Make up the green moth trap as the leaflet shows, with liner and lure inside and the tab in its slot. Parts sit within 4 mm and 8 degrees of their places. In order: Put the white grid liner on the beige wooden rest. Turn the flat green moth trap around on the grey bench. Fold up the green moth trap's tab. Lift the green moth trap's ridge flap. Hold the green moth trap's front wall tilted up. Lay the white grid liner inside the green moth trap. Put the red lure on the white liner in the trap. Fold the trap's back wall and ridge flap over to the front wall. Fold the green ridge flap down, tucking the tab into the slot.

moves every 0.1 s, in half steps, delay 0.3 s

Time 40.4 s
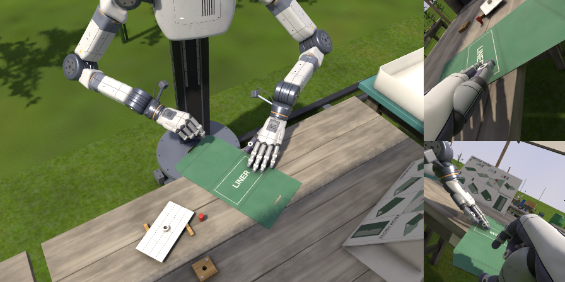C548 R487722460560578485564442450025t515519625i515575625m506543574r490540566l479539560e379702526 L543738451495599489546513588030t555396574i527355595m505347602r483355598l461379588e599695548

R497518503492500488500e532538555 L497512505m504511510
R500514500491500486500e552552574
R499516503490500488500e561552575
R497518503490500487500e569548575 Lm505510510
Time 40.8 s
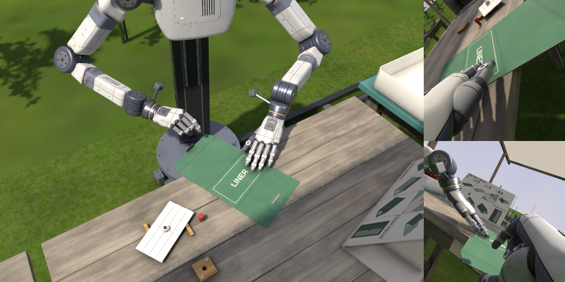C548 R484724464570568478556429456025t515519625i515575625m506543574r490540566l479539560e373699534 L542738452494599489546513588030t555396574i527355595m503347602r483355598l461379588e599695549

R497526503487500485500e584550574 Lm505511511
R498526501487500485500
R500516500491500490500 Lm505510510
R499506498
